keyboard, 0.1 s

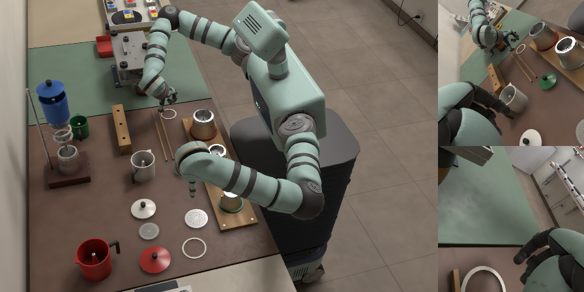R -145 1137 1347, 0 100 0, 55 0 83, 37, tips 13 6 95, 12 73 96, 6 37 62. L -45 920 793, 0 100 0, 36 0 -93, 52, tips 13 5 104, 12 -84 105, 5 -37 62. Base. Camera 1177, 3 70 71, 100 -4 0

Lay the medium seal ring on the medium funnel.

R> f8 x1 L> x1
